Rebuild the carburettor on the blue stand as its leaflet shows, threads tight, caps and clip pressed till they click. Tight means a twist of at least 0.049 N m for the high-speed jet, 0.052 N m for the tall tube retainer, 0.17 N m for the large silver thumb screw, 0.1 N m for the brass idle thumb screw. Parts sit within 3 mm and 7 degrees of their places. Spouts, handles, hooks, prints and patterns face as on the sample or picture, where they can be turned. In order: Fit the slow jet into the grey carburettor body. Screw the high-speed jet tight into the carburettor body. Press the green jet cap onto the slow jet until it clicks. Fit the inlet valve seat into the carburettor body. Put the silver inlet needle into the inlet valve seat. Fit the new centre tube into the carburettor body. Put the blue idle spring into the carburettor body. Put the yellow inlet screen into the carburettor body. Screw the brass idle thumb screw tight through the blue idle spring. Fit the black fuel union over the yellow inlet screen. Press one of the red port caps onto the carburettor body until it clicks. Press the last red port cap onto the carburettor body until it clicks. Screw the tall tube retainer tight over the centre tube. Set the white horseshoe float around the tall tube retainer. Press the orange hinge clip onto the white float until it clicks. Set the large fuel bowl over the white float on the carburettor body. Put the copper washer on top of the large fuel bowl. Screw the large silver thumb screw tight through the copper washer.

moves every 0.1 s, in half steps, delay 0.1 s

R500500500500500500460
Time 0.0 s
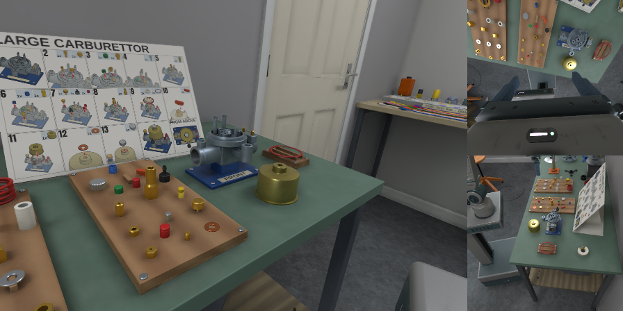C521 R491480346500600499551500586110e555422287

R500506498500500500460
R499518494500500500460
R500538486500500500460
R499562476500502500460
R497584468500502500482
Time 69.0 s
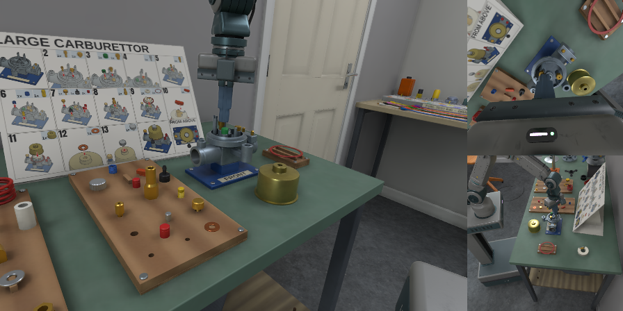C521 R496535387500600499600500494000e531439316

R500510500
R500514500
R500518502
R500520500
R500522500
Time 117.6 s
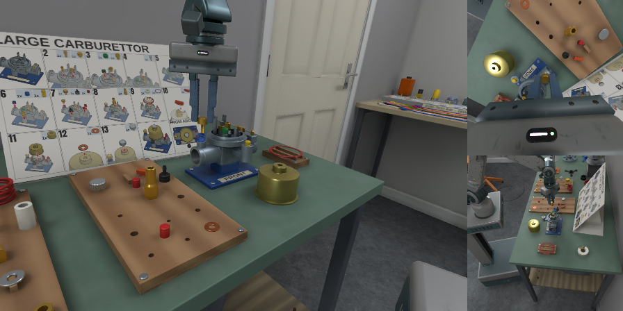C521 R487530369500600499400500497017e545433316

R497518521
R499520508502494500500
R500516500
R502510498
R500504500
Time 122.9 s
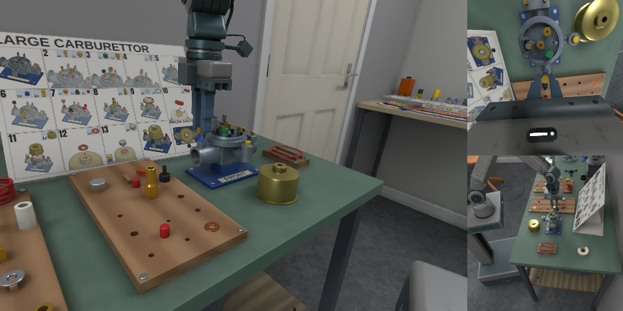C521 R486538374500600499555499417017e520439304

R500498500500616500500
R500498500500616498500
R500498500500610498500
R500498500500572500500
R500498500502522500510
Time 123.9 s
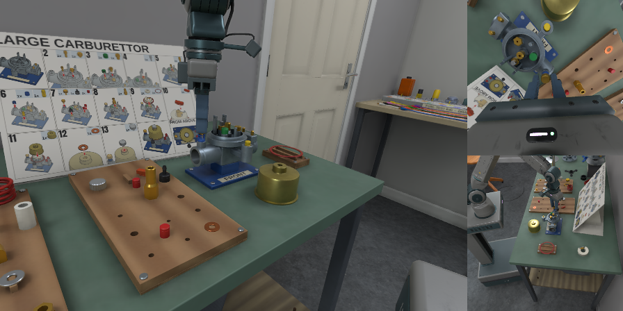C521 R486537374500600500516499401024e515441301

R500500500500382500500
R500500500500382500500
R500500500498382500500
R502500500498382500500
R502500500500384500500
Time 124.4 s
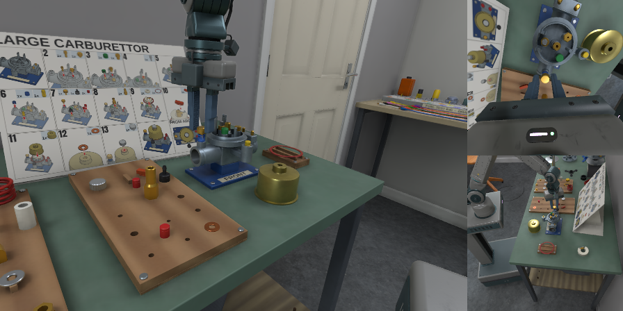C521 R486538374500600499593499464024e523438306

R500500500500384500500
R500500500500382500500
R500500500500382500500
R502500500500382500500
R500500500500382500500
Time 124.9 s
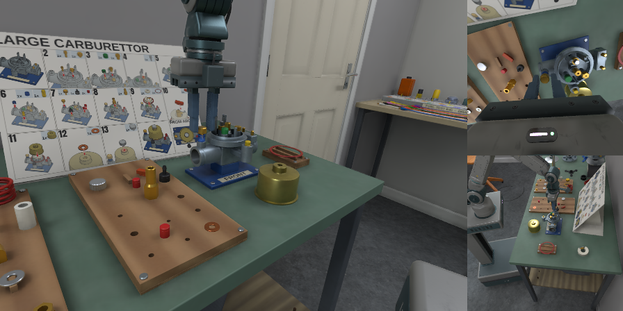C521 R487537374500600499578500562024e529436310

R500500500500382500500
R500500500500384500500
R500500500500384500500
R500500500500382500500
R500500500500382500500
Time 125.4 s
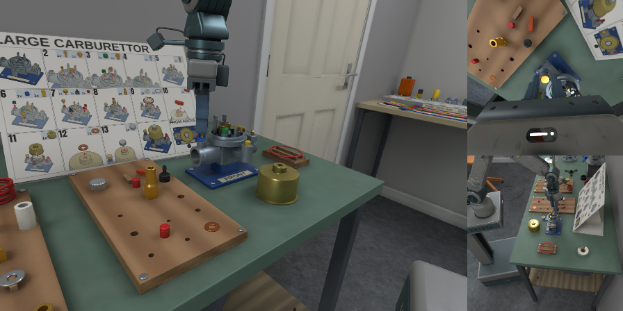C521 R486537374500600499486501599024e535436315

R500500500500382500500
R500500500500382500500
R500500500500382500500
R500500500500384500500e516504514
R500500500500384500500
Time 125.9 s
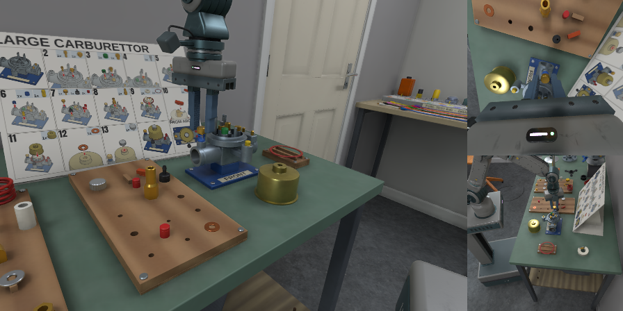C521 R487537374500600499407501538024e540436319

R500500500500390500500
R500500500500428500500
hold
R500500500500496500500
hold
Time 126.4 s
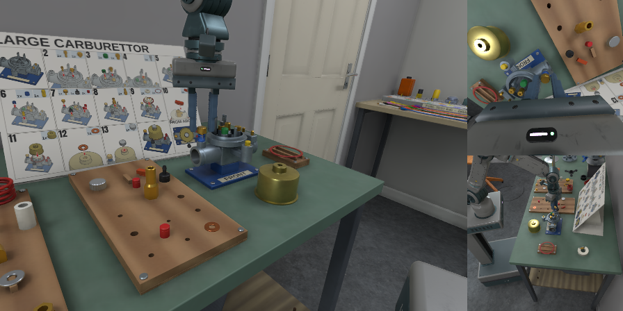C521 R486538374501600499403500476024e543437322

R500500500500508500489
R500500500500546500500
R502500500500588500500
R502500500500612500500
R500500500500618500495
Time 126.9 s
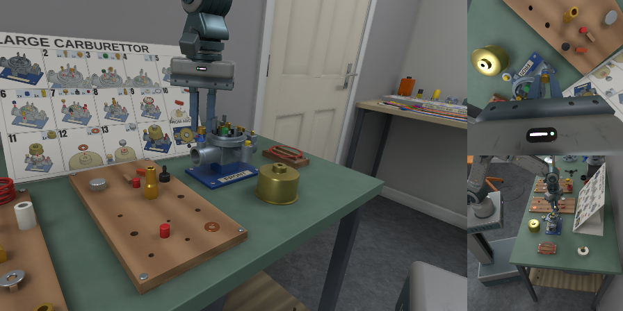C521 R486538374500600499401500516017e542437321

R500500500500618500500
R500500500500618500500
R500500500500618500500
R500498500500618500500
R500498500500618500500
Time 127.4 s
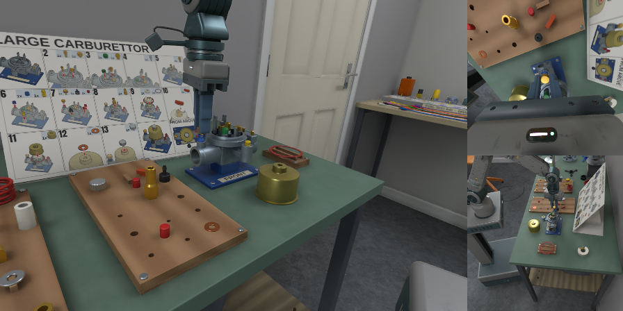C521 R486538374500600499465501594017e536436316

R500498500500618500500
R500498500500616500500
R500498500500616500500
R500498500500618500500
R500498500500618500500
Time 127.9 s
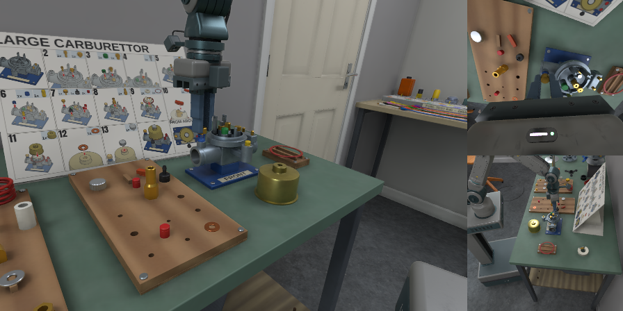C521 R486538374500600499562501578017e531436312

R500498500500618500500
R500498500500618500500
R500498500500618500500
R500498500500618500500e469508478
R500498500500618500500
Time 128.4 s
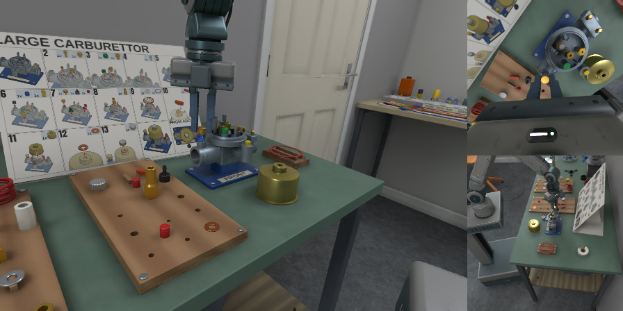C521 R486538374500600499599500485017e526437308

R500498500500616500500
R500498500500616500500
R500498500500618498500
R500498500500618498500
R500498500500618500500
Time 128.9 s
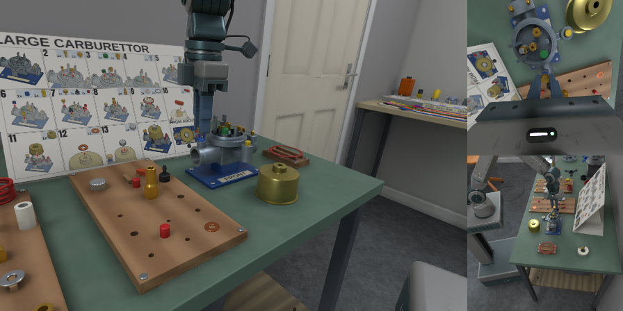C521 R486538374500600499537499407017e518440303

R500498500500616500500
R500498500500610500500
R500498500500572500500
R500498500500522500510
R500498500500458500507
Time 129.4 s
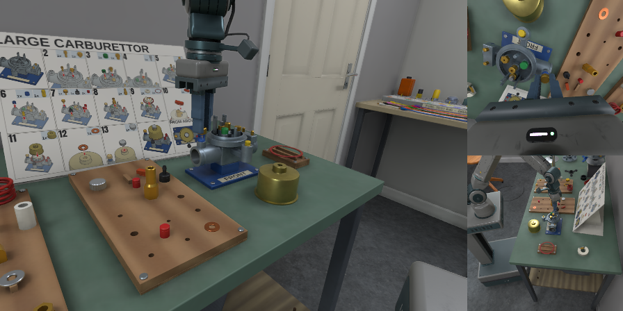C521 R486538374500600499456499410017e511443298

R500498500500410500500
R502500500500386500500
R500500500500382500500
R500500500500382500500
R500500500500382500500
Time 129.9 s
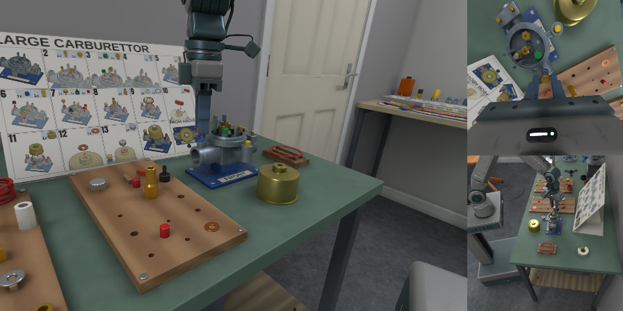C521 R486538374500600499546499411024e518440303

R502500500500384500500
R502500500500384500500
R500500500500382500500
R500500500500382500500
R500500500500382500500
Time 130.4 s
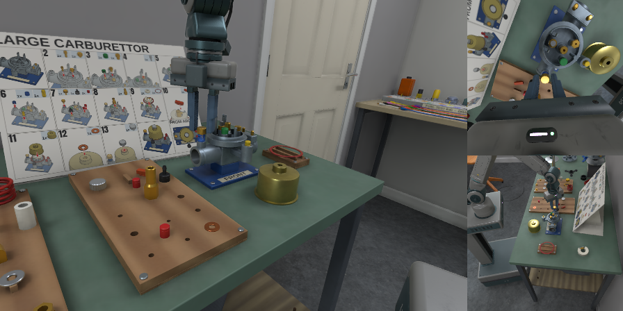C521 R486538374500600499599500484024e524438307

R500500500500382500500
R500500500500382500500
R502500500500384500500
R502500500500384500500
R500500500500382500500
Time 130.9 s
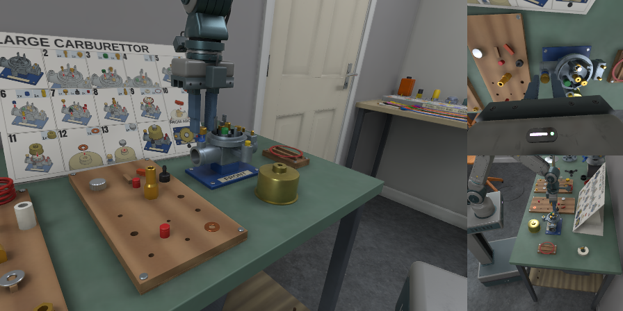C521 R487538374500600499564501577024e530436311

R500500500500382500500
R500500500500382500500
R500500500500382500500
R500500500500382500500
R500500500500384500500
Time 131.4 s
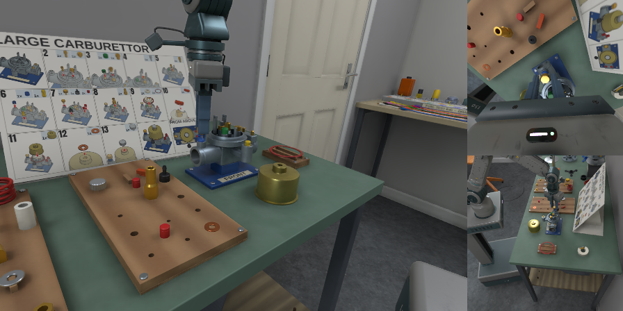C521 R486538374500600499465501594024e536436316

R500500500500384500500
R500500500500382500500e514502512
R500500500500382500500
R500500500500382500500
R500500500500390500500
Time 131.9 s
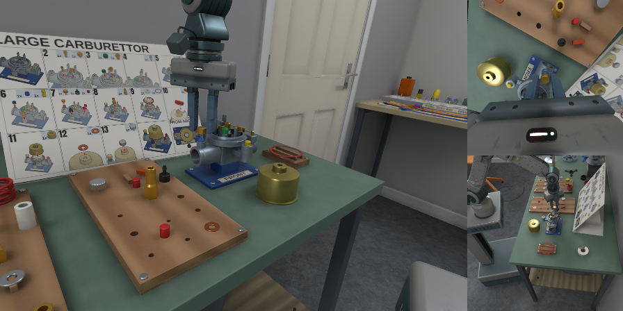C521 R486538374500600499402501518024e540437320

R500500502500430500500
R500500500500472500500
hold
hold
R500500500500546500489
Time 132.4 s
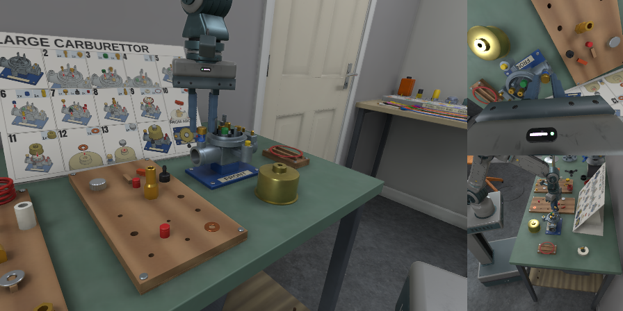C521 R487538374501600499403500476024e543437322

R500500500500592500500
R500498500500616500500
R502498500500618500500
R500498500500618500500
R500498500500618500495
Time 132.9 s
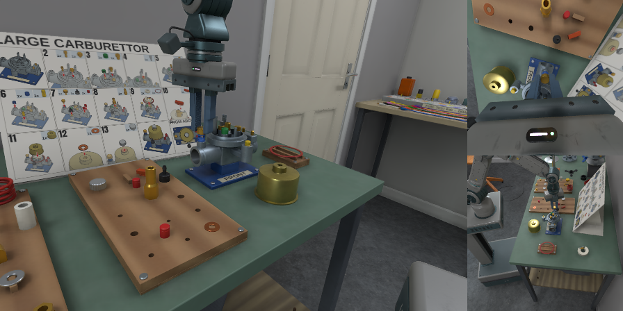C521 R486538374500600499416501555017e540437319

R500498500500618500500
R500498500500618498500
R500498500500618498500
R500498500500618500500
R500498500500618500500
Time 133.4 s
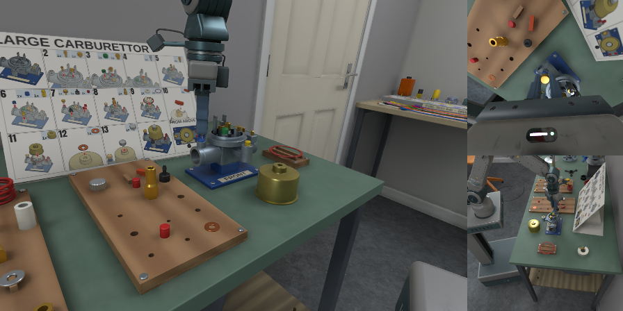C521 R487538374500600499505501600017e534436315

R500498500500618500500
R500498500500616500500
R500498500500616500500
R500498500500618498500
R500498500500618500500
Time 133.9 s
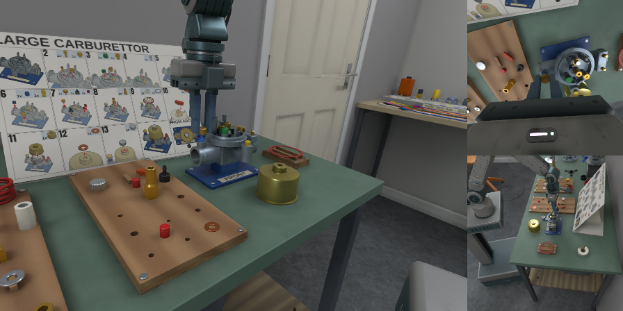C521 R486538374500600499589500546017e529437310

R500498500500618500500
R500498500500618500500
R500498500500618500500
R500498500500618500500
R500498500500618500500
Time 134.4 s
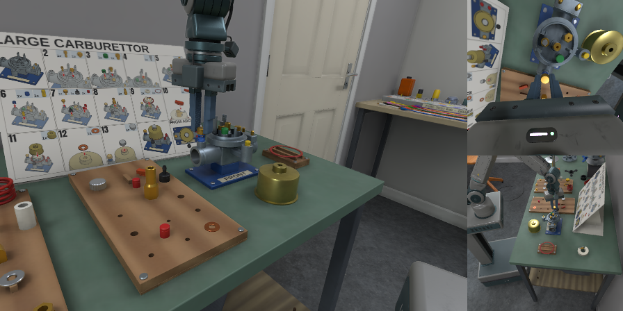C521 R486538374500600499584499446017e523438306

R500498500500616500500e466512476
R500498500500616498500
R500496500500618498500
R500496500500618500500
R500496500500610500500
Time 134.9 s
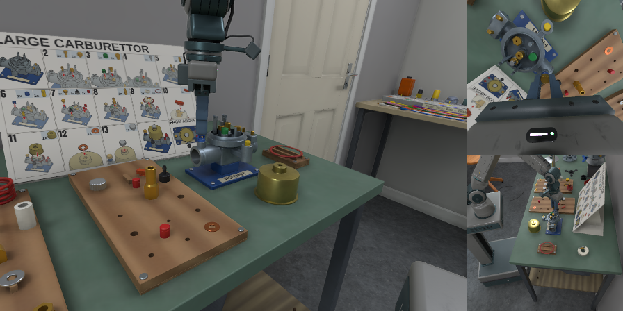C521 R486538374500600499496499400017e515441301

R500496500500570500500
R500496500500522500510
R500496500500458500507
R502498500500412500500
R502502500500386500500
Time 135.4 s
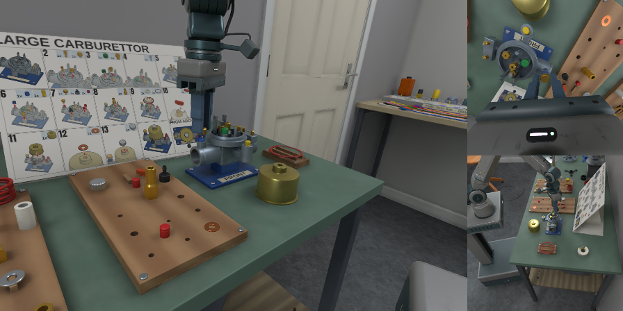C521 R486538374500600499475499403024e512443299

R500500500500382500500
R500500498500382500500
R500500500500382500500
R502500500500382500500
R500500500500384500500
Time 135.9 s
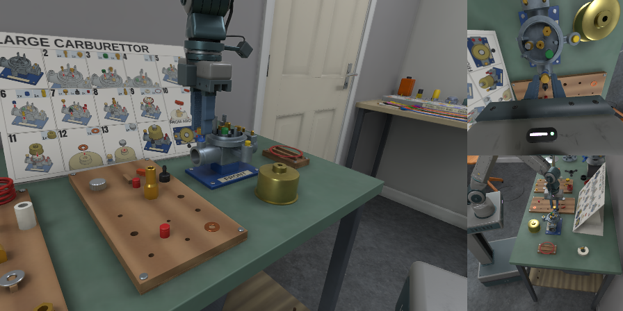C521 R486538374500600499571499430024e520439304

R500500500500384500500
R500500500500382500500
R502500500500382500500
R502500500500382500500
R500500500500382500500
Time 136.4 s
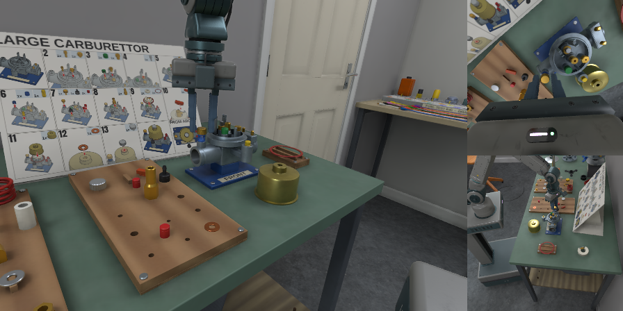C521 R487538374500600499597500525024e527437308

R500500500500382500500
R500500500500384500500
R500500500500384500500
R500500500500382500500
R500500500500382500500
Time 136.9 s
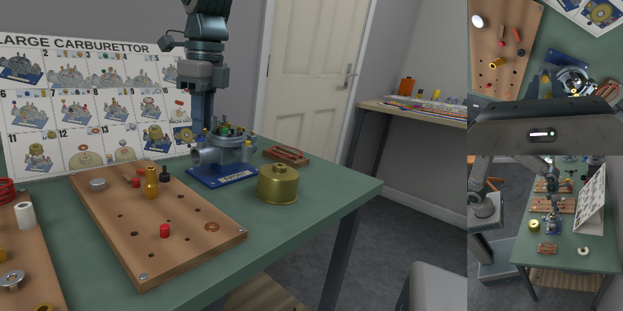C521 R486538374500600499527501596024e532436313

R500500500500382500500
R500500500500382500500
R500500500500382500500
R500500502500384500500
R500500500500384500500
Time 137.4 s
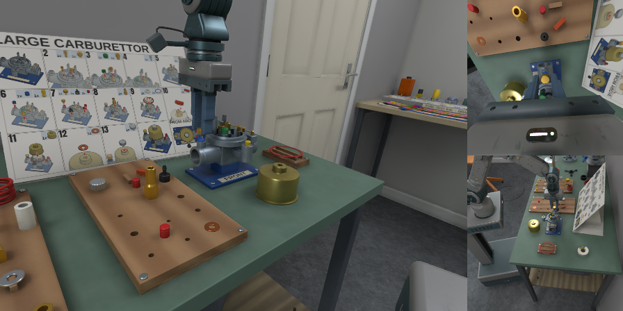C521 R486538374500600499430501572024e538436318

R502500500500382500500
R502500500500382500500
R500500500500390500500e514502512
R498500500500430500500
R498500500500472500500
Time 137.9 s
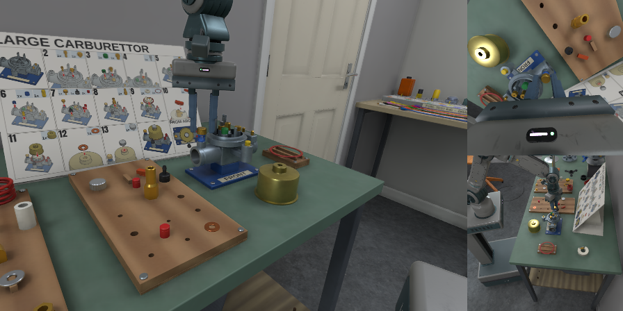C521 R487538374500600499402500481024e543437322

hold
hold
R500500500500546500489
R500500498500592500500
R500498498500616500500
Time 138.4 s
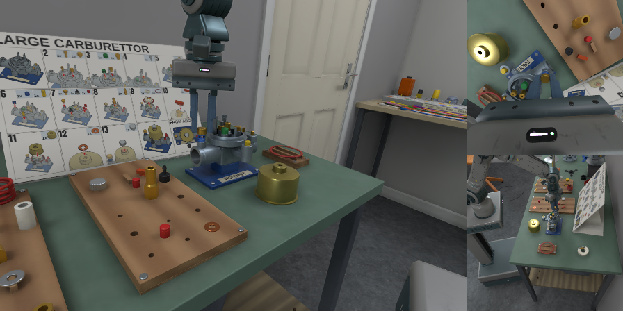C521 R486538374500600499400500496017e542437322

R502498498500618500500
R500498498500618500500
R500498498500618500495
R500498498500618500500
R500498498500618500500
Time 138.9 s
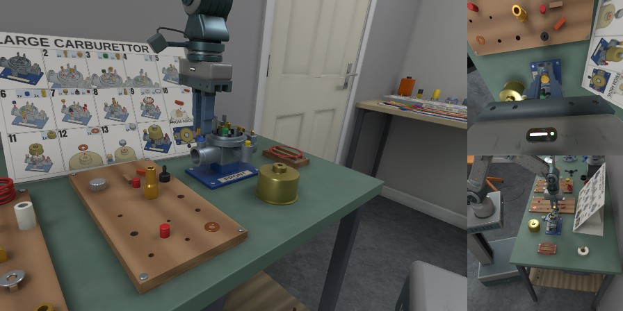C521 R487538374500600499446501584017e537436317

R500498500500618500500
R500498500500616500500
R500498500500616500500
R500498500500618500500
R498498500500618500500
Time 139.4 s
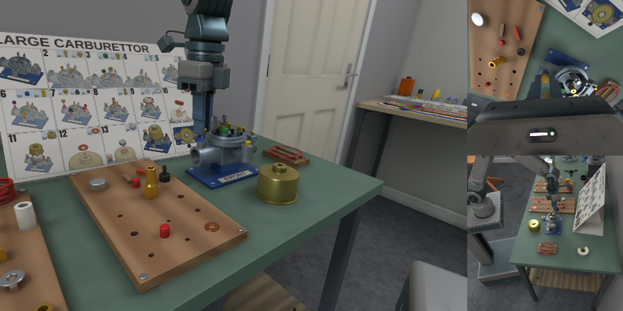C521 R487538374500600499545501589017e532436313

R498498500500618500500
R498498500500618500500
R500498500500618500500
R500498500500618500500
R500498502500618500500
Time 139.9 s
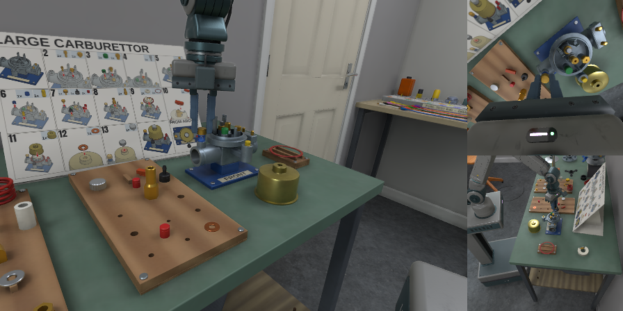C521 R486538374500600499600500506017e526437308

R500498502500616500500
R500498502500616500500
R500498502500618500500
R500498502500618500500
R500498502500618500500e464514477
